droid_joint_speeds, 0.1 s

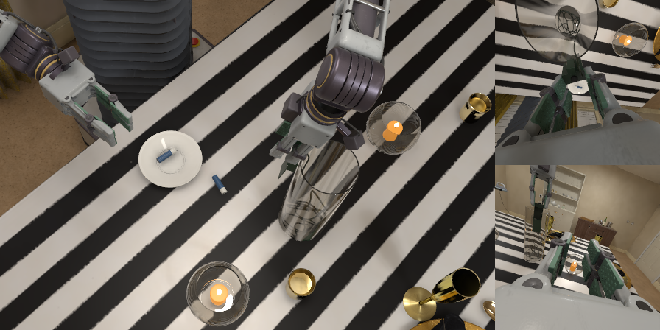R joints 113 34 -132 114 -44 -36 -32, 631 49 314, 66 75 -5, 76 -66 2, 30. L joints -56 139 49 63 132 -88 86, 673 358 343, -7 -20 -98, 96 -29 -1, 33. Torso joints 324. Camera 1092 209 1162, -41 8 -91, 2 100 8

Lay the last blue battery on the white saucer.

[0.19, 0.50, -0.17, 0.24, -0.19, 0.13, 0.04, 0.73, 0.00, 0.00, 0.00, 0.00, 0.00, 0.00, 0.00, 0.79, -0.001]
